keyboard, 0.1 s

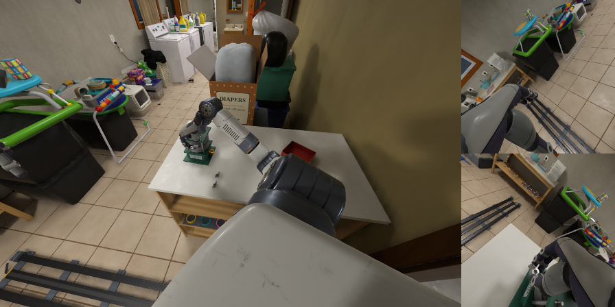R -179 486 517, 0 100 1, -100 0 8, 7, tips 15 35 124, 24 58 126, 6 56 125, -10 43 56, -22 42 51. L -487 255 225, 0 100 0, 85 0 -52, 96, tips 15 12 123, 21 -106 124, 4 -106 125, -13 -107 122, -28 -104 102. Base. Head -58 46. Camera 660, 0 72 70, 100 0 0

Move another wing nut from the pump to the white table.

R> d5 f19 s8 e1 x7
